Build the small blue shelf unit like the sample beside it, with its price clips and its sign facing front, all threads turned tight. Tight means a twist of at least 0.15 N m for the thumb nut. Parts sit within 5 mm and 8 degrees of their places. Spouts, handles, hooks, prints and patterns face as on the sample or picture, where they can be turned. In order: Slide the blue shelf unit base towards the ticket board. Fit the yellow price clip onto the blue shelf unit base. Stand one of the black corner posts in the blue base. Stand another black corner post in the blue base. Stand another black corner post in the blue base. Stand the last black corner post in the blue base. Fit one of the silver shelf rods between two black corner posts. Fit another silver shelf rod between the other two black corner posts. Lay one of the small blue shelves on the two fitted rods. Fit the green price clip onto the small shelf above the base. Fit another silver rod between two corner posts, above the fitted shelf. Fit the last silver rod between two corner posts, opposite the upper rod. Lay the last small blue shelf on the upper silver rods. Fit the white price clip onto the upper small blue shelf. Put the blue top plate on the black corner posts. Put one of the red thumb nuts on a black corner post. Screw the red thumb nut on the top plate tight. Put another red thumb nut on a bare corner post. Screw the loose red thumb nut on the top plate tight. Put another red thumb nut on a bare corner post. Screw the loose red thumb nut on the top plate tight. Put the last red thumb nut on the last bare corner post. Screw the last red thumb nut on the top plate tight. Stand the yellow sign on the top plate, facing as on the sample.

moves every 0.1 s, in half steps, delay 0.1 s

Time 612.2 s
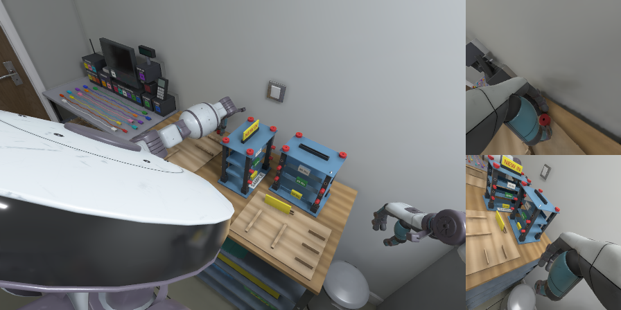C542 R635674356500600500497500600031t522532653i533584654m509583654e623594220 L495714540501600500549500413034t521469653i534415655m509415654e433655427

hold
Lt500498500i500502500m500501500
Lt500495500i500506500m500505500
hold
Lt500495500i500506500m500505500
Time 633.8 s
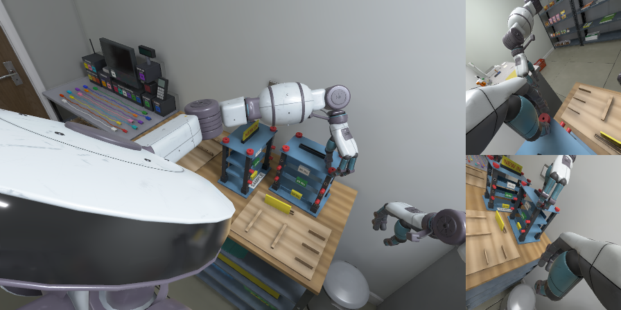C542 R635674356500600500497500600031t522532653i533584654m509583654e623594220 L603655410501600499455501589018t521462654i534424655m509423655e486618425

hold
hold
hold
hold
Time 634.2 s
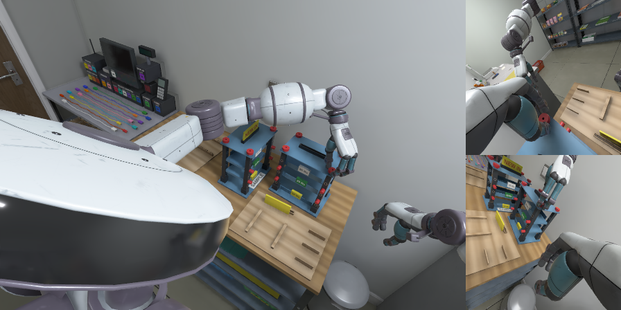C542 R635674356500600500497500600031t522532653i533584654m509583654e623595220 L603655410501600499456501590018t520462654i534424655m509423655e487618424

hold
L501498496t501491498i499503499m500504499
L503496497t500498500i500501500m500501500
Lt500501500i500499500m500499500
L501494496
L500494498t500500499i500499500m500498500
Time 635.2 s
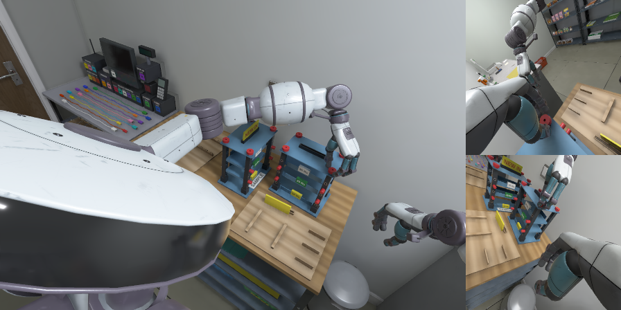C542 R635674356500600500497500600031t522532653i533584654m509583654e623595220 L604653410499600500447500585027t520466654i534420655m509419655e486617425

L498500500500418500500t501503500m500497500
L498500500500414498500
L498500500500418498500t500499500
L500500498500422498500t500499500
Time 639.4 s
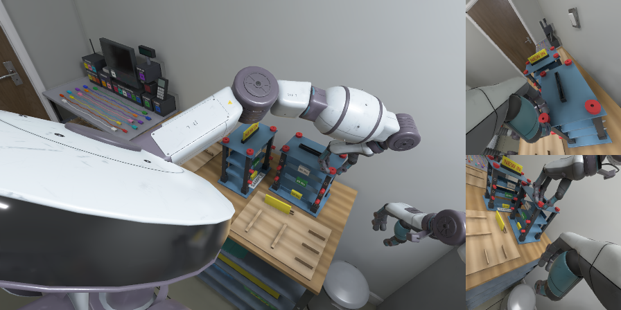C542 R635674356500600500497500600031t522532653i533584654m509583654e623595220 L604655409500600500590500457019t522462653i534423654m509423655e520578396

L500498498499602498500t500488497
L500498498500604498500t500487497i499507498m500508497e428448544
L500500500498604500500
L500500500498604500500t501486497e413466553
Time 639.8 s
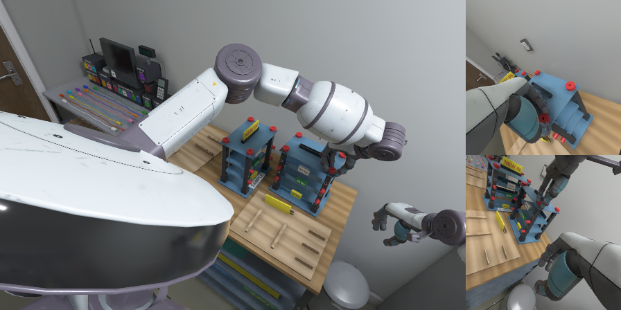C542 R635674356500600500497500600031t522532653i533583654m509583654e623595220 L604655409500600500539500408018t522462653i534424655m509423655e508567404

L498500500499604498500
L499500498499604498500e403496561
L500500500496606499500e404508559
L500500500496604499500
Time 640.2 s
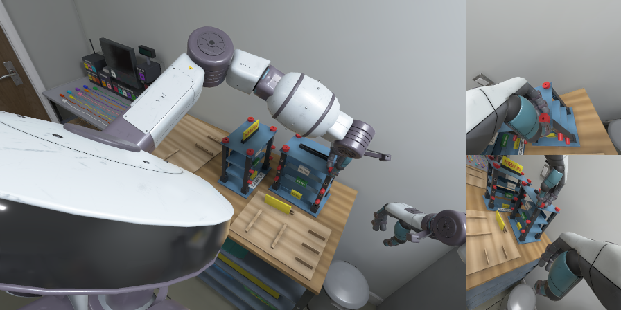C542 R635674356500600500497500600031t522532653i533584654m509583654e623595220 L604655409499600500463500407018t522462653i534424654m509423655e489563415

L500500500497592497500e424520543
L500500500497580497500e442512529
L500500500496572499500
L502500500496566499500
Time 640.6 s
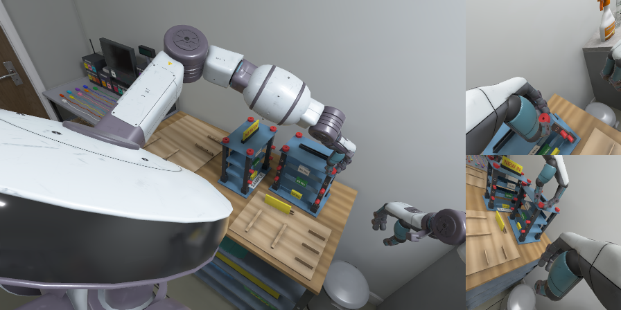C542 R635674357500600500497500600031t522532653i533584654m509583654e623594220 L604655409499600501412500453018t522462653i534424654m509423655e474565424

L502500500496560499500e476544523
L502500499496558499500
L502500499496560499500e487596528
L502500499498562500500e493626527
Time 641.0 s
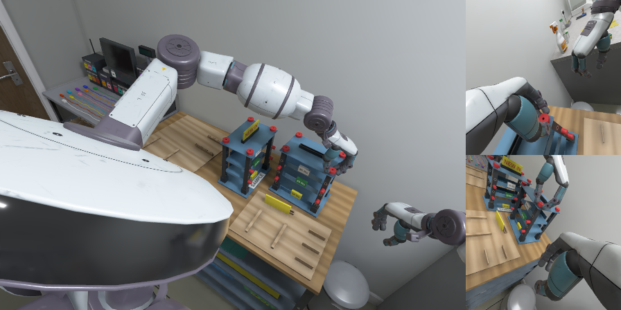C542 R635674356500600500497500600031t522532653i533583654m509583654e623595220 L604655409500600500400500497018t521462653i534424654m509424655e468574429

L500500498498566500500e510636517
L503500497498572501500e531636501
L503500497498578501500e553630484
L503498497500586502500e579622463
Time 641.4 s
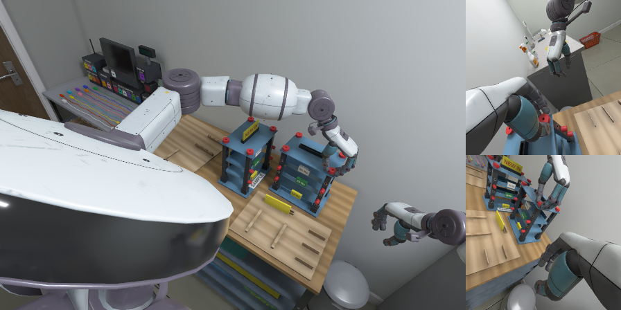C542 R635674357500600500497500600031t522532653i533584654m509583654e623595220 L604654410500600500410500544018t522463654i534425654m509424654e470601432

L503500497500590502500e596586451
L501500496498562501500
L501500496500526502500
Lt499485495m500505498
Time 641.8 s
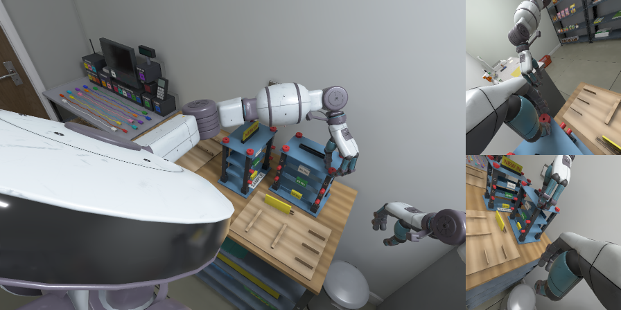C542 R635674356500600500497500600031t522532653i533584654m509583654e623595220 L604655410501600499448502585018t523463654i534425654m509425654e484619425

hold
L501500496t500488497i499504499m500504499
L501498496t501496499i500501499m500502499
Lt501500501i500499500m500501500
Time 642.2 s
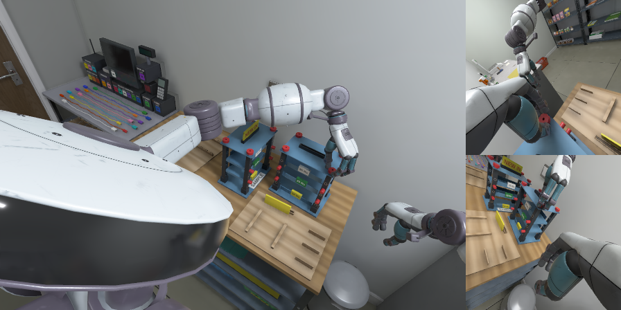C542 R635674356500600500497500600031t522532653i533584654m509583654e623595220 L603655410500600499450501587018t522463653i534425654m509424655e486619425

L500496498t501501500m500500499
L500494498i500499500m500499500
Lt500500499i500499500m500498500
L500496500500498502500t500501500i500497500m500497500
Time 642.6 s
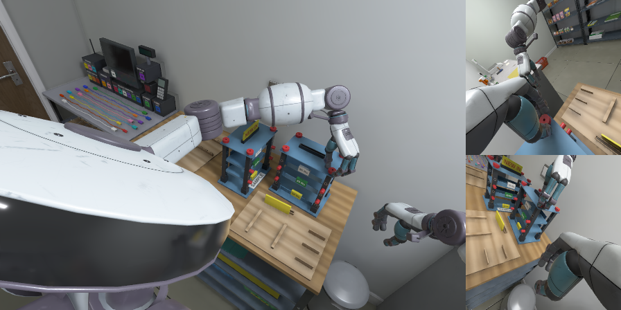C542 R635674356500600500497500600031t522532653i533584654m509583654e623595220 L604654410500600499450501587022t522466654i534424654m509424654e486619425

L500498500500480502500t500504500i500493501m500493500
L500498500502456500500t500505500i500493501m500492500e456496522
L498500500502436500500t499503499i500494500m500494500e433482531
L496498499500424498500t499500500
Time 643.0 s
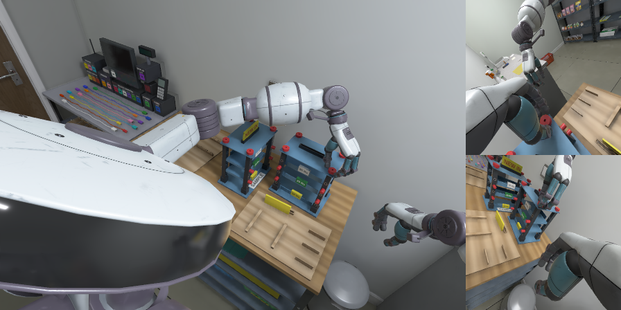C542 R635674356500600500497500600031t522532653i533583654m509583654e623595220 L604654410499600499437500578031t522470654i534418655m509417654e482618427

L496498499500420498500e434474527
L498502500500422498500t500499500
L500500500500426498500
L502500499500426498500e475456510
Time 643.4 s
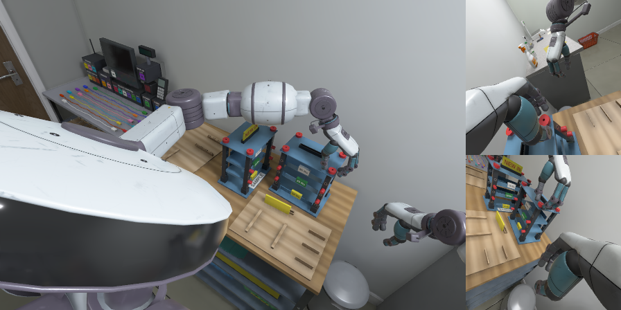C542 R635674356500600500497500600031t522532653i533584654m509583654e623595220 L603653410499600499405499532035t521470654i534415654m509415654e469613432

L500500498500426498500
L500498500502426499500e502462500
L498502500502424500500
L500498500502418500500
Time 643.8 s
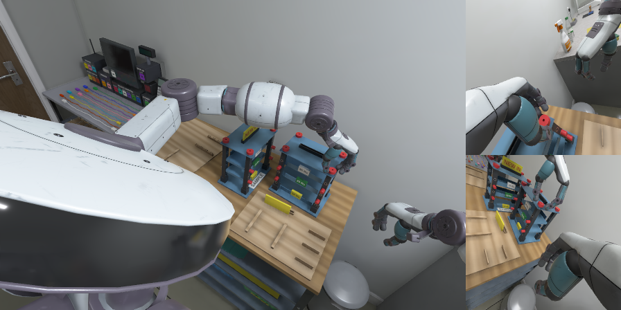C542 R635674356500600500497500600031t522532653i533584654m509583654e623595220 L604654409500600498402499479034t522470653i534415654m509415654e467605433

L502500499502412500500e552480482
L502500499504404501500
L502500499504396501500e589484462
L502500499504390501500
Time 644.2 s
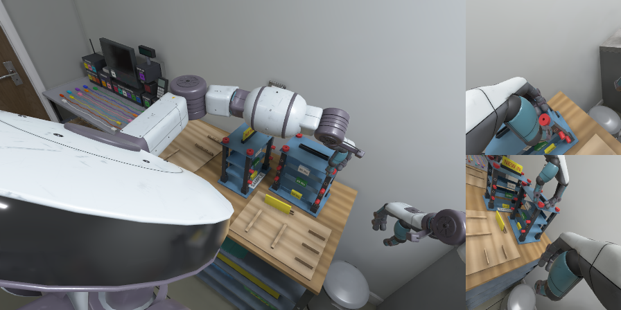C542 R635674356500600500497500600031t522532653i533584654m509583654e623595220 L604654409500600498435498424034t522470653i534415654m509415654e477601430

L502500499503388503500e609476442
L502502499503388505500e607436431
L502498500505386505500e603408420
L500496500505386505500e595408412
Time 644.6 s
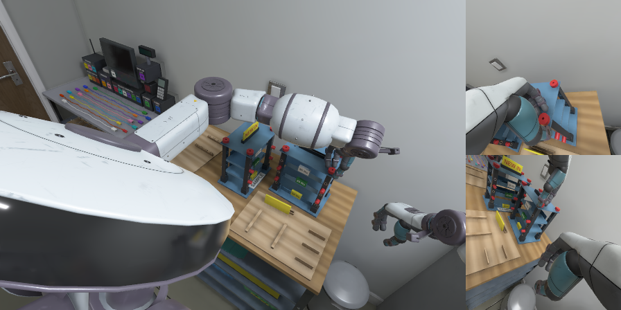C542 R635674356500600500497500600031t522532653i533584654m509583654e623595220 L604655409502600497510497401034t522470653i534415654m509415654e497596419

L500498500503388505500e588424408
L501494502501388502500e584440407
L500494502501388502500e573470417
L502494500501420502500e549490442
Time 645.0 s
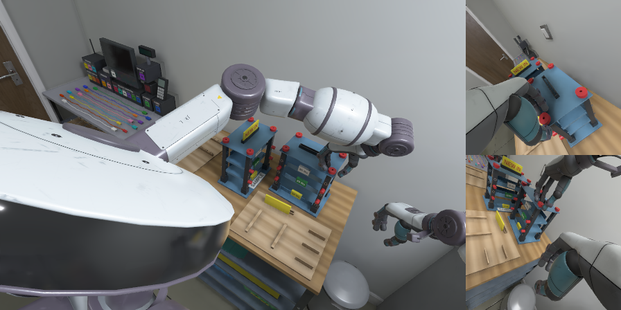C542 R635674356500600500497500600031t522532653i533583654m509583654e623595220 L604655409501600499580499440034t522470653i534415654m509415654e516580401

L502496500501464502500
hold
L498498500500500500500
hold
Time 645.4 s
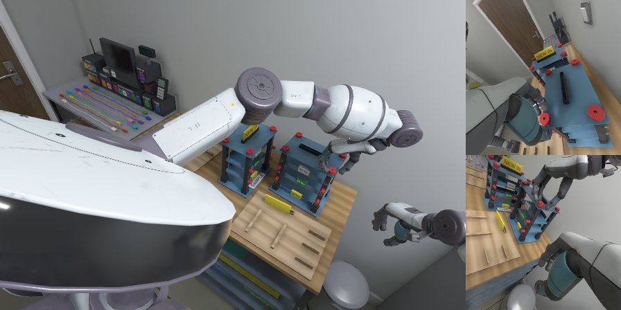C542 R635674356500600500497500600031t522532653i533584654m509583654e623595220 L604654409500600500596500473034t522470653i534415654m509415654e522579394

L500500500
hold
hold
hold
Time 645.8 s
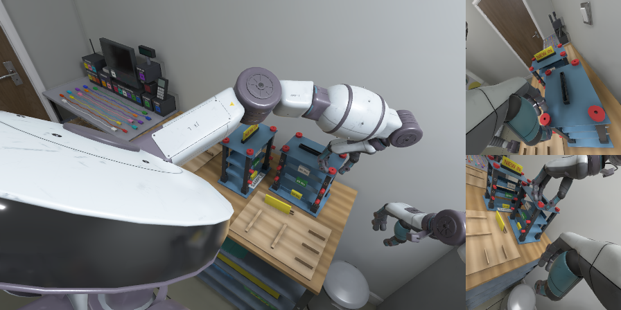C542 R635674356500600500497500600031t522532653i533584654m509583654e623595220 L604654409500600500596500473034t522470653i534415654m509415654e522578394

hold
L500504502t500497500i500501500m500502500
L500506502t500495500i500504500m500505500
L500508502t500495500
L500506502t500495500i500504500m500505500
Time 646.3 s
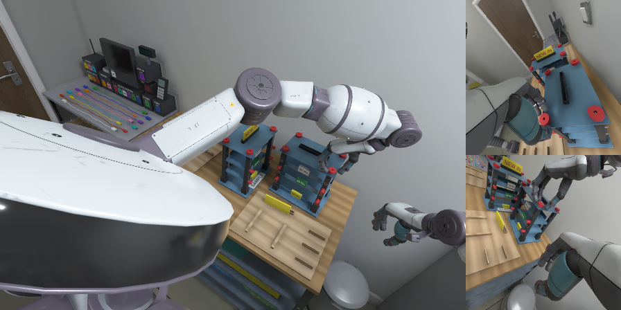C542 R635674356500600500497500600031t522532653i533584654m509583654e623595220 L604655409500600500596500473031t522467653i534416654m509416654e522579394

Lt500496500i500504500m500505500
Lt500496500i500504500m500501500
Lt500501500i500504500m500499500
L500500500500504500500i500504500
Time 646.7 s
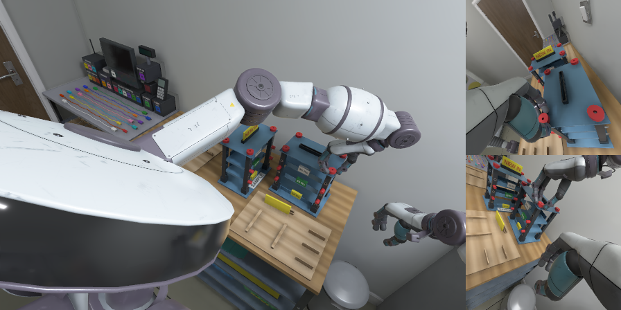C542 R635674356500600500497500600031t522532653i533584654m509583654e623595220 L604655410500600500596500473022t522463654i534421654m509421655e522579394

L500500500500522500500i500504500
L500500500500544500500t500495499i499501500m500503499
L500500498500572500500t500490498i499502499m500505498e467454519
L499498498500594500500t501485496i499504498m499507497
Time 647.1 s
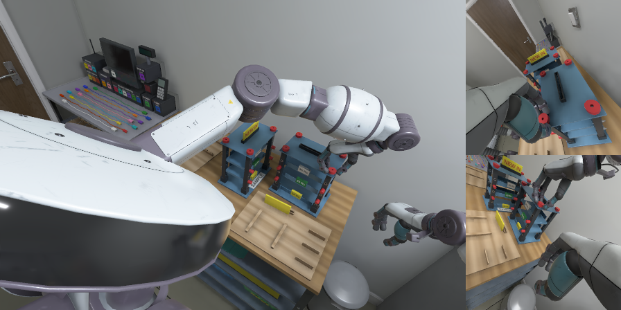C542 R635674356500600500497500600031t522532653i533584654m509583654e623595220 L604656410500600500590500457022t522464653i534424655m509420655e520577396

L499498498500604500500t501486496i499506498m499507498e437444540
L498498500498604500500
L496498499498606500500t500487497m500507498e417480564
L498498500498606500500i499507498
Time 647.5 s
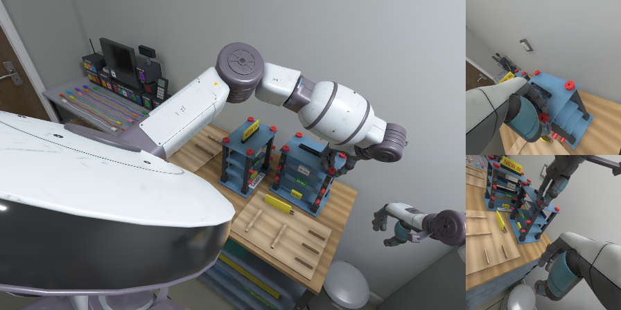C542 R635674356500600500497500600031t522532653i533583654m509583654e623595220 L604656409500600500539500408018t523461653i534423654m509421654e508566403

L498498501499606498500
L498498501497604497500e400502565
L498498501497604497500e399508560
L498498501497604497500
